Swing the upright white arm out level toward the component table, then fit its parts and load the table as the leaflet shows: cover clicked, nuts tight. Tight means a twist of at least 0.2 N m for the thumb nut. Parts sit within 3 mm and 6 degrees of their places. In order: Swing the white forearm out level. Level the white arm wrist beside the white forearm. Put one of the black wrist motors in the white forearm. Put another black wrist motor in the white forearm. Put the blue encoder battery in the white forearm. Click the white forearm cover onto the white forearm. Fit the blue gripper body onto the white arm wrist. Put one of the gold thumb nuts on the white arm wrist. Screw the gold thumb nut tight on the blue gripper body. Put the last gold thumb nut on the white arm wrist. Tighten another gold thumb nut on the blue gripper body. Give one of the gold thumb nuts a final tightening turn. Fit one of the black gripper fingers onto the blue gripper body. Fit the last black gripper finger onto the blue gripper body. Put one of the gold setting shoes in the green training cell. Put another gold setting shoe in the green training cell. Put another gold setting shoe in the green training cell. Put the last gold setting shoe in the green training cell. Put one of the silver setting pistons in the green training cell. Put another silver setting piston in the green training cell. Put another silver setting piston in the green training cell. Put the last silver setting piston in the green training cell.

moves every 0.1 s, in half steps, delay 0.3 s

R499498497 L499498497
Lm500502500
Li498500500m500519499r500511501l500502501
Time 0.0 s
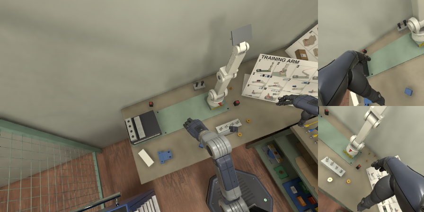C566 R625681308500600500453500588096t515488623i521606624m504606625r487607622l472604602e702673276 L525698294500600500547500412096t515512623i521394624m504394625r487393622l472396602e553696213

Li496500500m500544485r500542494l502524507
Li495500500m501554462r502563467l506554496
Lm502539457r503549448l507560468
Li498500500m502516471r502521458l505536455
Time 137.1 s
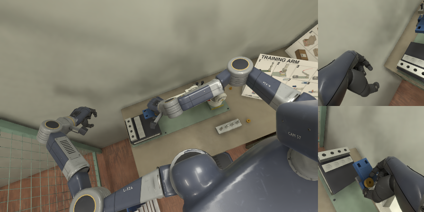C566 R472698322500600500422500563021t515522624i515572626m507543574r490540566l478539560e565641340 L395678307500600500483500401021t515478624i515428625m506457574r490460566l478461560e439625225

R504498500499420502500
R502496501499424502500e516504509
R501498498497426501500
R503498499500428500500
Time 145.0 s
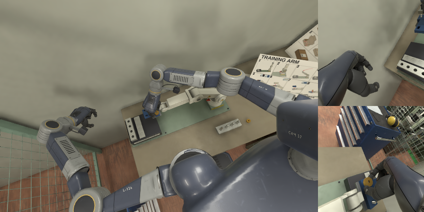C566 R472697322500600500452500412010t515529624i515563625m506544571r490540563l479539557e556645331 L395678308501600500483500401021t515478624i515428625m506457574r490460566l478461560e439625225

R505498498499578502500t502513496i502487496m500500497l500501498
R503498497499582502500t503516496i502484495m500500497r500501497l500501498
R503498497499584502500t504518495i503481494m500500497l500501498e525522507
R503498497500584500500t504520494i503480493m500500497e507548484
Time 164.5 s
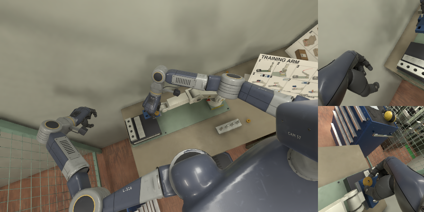C566 R472698322500600501436501423009t514530624i516563626m507544569r490540561l479540555e564655333 L395678307501600500483500401021t515478624i515428625m506457574r490460566l478461560e439625225

R503498497499592502500e526536496
R503498497499594502500t506520494m500500497r500501498l500501498
R502498496500594500500
R500498496502596501500t506520494m500501499r499501499l500501499
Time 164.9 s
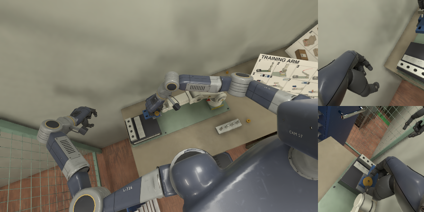C566 R473698322501600501403501475008t513530624i516563625m507544565r490540558l479541553e574663336 L396678307500600500483500401021t515478624i515428625m506457574r490460566l478461560e439625225

R500498496502596501500
R500498496502596501500
R497498497502596501500t507521493i502482493r500502499e433480453
R497496497502596501500
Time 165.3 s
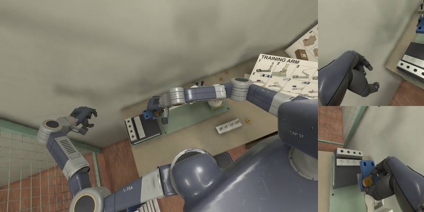C566 R473698322500600500410500544009t513529624i517562625m507544563r490541556l478542551e569666330 L396678308500600500483500401021t515478624i515428625m506457574r490460566l478461560e439625225

R497496497502596501500
R498496495502574501500t504511497i501491497r500499500
Rt500499500i501500500
R498496495500496500500t500498500i501500500
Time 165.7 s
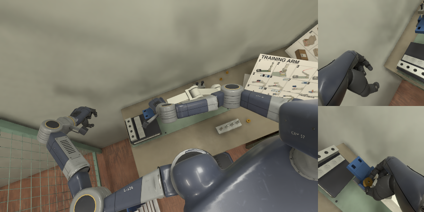C566 R473698322500600500453500588010t512529624i516562625m507545563r490543556l478542551e560664323 L396678308500600500483500401021t515478624i515428625m506457574r490460566l478461560e439625225

R500496496500478500500t501496501i501501500
R503498497501456498500t501496500i500501499e526510529
R503500497501424498500t502496500i500504500m500499503r500499502l500499501
R504500500500404500500t502498500m500499506r500499504l501498505e566522558
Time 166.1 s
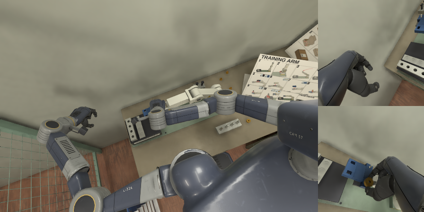C566 R472698322500600500479500598013t511527624i516565626m507545563r490542556l478542551e554661317 L395678307501600500483500401021t515478624i515428625m506457574r490460566l478461560e439625225

R504500500500396500500i499503500m499499507l500499503
R504498500500396500500t501500500m499500506r500499506l501498503
R503498499498398499500t501501500m500500505l501498503e547500538
R503498499497400501500m500500502r500500504
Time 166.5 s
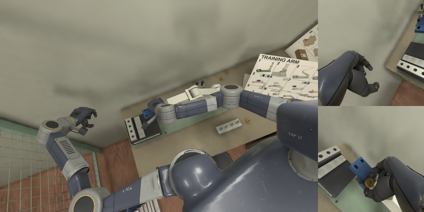C566 R472698322501600501428500570018t513523624i516569626m507543568r490541559l479540554e567666329 L395678307500600500483500401021t515478624i515428625m506457574r490460566l478461560e439625225

R503498499499404502500m500500502r500500502l500500502
R502496501499408502500t501500500r500500502e494470515
R502498501498410499500l500500501
R502498501498410499500l500500501
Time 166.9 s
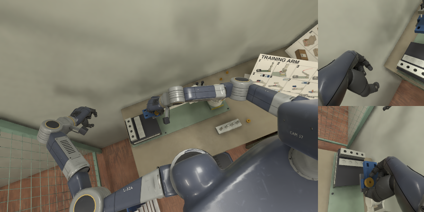C566 R473698322501600501400501510018t514524624i515570625m506543573r490540564l479538557e573665334 L396678307500600500483500401021t515478624i515428625m506457574r490460566l478461560e439625225

R501498498498416499500l500500501
R501496498499424502500
R503496497499430502500
R505496498500452500500
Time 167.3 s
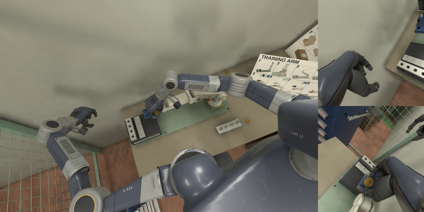C566 R473698322501600501421501438018t515524624i515570625m506543574r490540566l479539559e565657334 L396678308500600500483500401021t515478624i515428625m506457574r490460566l478461560e439625225

hold
R505500498
R505500498500500500500
hold
